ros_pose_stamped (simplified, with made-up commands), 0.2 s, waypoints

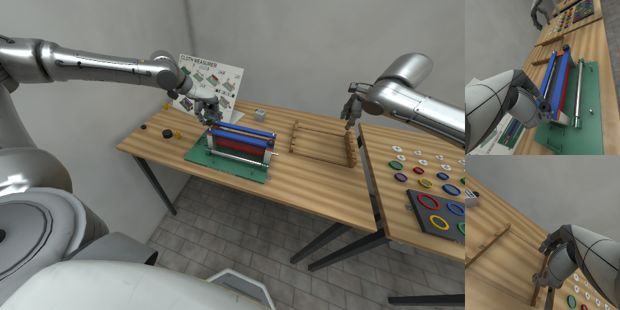R 758 -196 181, 0 0 -100, 100 0 0, 50, tips 13 18 134, 25 84 135, 6 84 135, -11 84 131. L 591 299 167, 1 0 -100, -64 77 -1, 11, tips 15 -30 134, 17 -67 135, 7 -48 68, -11 -47 60. Base. Camera 131 29 540, 64 24 -73, 35 -94 0
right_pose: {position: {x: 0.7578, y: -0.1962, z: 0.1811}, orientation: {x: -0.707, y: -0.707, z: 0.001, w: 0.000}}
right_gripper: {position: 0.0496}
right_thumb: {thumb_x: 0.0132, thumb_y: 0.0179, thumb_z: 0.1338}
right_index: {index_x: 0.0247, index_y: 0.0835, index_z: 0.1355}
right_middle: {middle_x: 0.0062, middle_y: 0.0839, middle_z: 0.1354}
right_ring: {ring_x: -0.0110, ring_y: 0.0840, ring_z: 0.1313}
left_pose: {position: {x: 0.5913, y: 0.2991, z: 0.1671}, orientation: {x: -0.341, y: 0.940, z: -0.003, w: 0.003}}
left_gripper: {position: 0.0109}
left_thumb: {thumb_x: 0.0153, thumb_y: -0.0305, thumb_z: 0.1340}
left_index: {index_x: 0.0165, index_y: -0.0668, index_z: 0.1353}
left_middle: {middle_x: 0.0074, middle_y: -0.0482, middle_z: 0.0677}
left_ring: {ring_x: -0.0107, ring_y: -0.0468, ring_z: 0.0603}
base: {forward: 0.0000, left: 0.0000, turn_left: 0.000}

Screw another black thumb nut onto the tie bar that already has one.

right_pose: {position: {x: 0.7578, y: -0.1961, z: 0.1811}, orientation: {x: -0.707, y: -0.707, z: 0.000, w: 0.001}}
right_thumb: {thumb_x: 0.0128, thumb_y: 0.0172, thumb_z: 0.1338}
right_index: {index_x: 0.0247, index_y: 0.0834, index_z: 0.1355}
right_middle: {middle_x: 0.0062, middle_y: 0.0840, middle_z: 0.1354}
right_ring: {ring_x: -0.0110, ring_y: 0.0837, ring_z: 0.1312}
left_pose: {position: {x: 0.5909, y: 0.2986, z: 0.1615}, orientation: {x: -0.341, y: 0.940, z: 0.001, w: 0.002}}
left_gripper: {position: 0.0000}
left_thumb: {thumb_x: 0.0163, thumb_y: -0.0485, thumb_z: 0.1290}
left_index: {index_x: 0.0191, index_y: -0.0500, index_z: 0.1295}
left_middle: {middle_x: 0.0074, middle_y: -0.0483, middle_z: 0.0677}
left_ring: {ring_x: -0.0106, ring_y: -0.0469, ring_z: 0.0604}
base: {forward: 0.0000, left: 0.0001, turn_left: 0.000}
